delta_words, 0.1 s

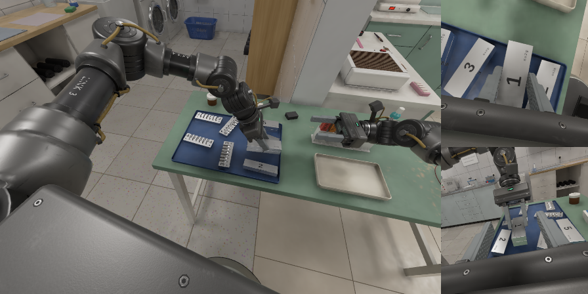R 307 402 408, -99 0 13, 13 0 99, 68. L 159 486 418, 54 84 -8, -14 0 -99, 39. Camera 564, 0 78 63, 100 0 0

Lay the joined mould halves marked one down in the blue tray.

R left 1 L left 1 down 27 tipaway 0 close 39
